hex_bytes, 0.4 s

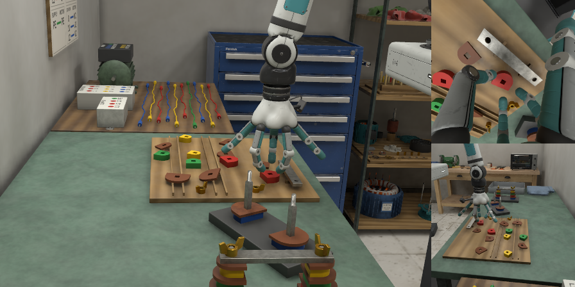R 143 398 1114, 1 100 0, -14 0 -99, 50, tips 0 -33 147, 112 -37 130, 20 27 146, -19 27 146, -110 -36 132. Base. Camera 451, 1 31 95, 100 -4 0

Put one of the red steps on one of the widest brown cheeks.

7FF80190B800800800AE6800800800800800800800800800800800800800800800800800800
